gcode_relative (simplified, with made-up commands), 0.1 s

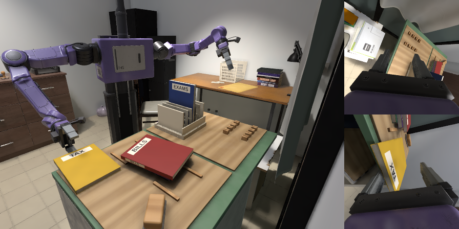R 522 -411 49, 96 20 -21, 20 4 98, 94. L 532 428 282, 60 -11 -79, 42 -79 44, 60. Base. Camera 1206 -449 433, -75 53 -40, 58 82 0

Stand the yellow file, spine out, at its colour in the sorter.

T1 G91 G1 X0.4 Y0.2 Z-0.2 A0.0 B0.0 C0.0 S54.0
